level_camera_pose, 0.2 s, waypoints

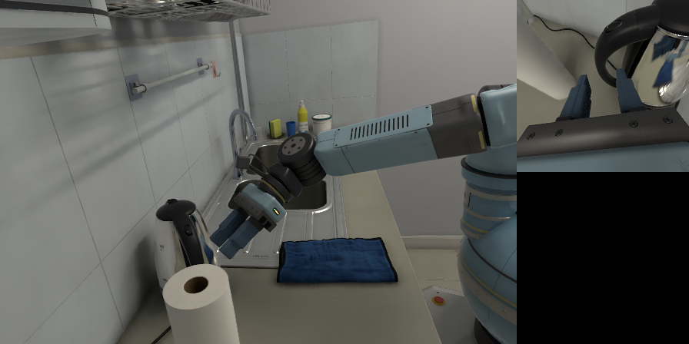R -102 352 530, -74 52 -42, -48 2 88, 38. Camera 503, -4 37 93, 99 11 0
R474588383426552458452502588038

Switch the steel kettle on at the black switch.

R474584382425557465454493588000
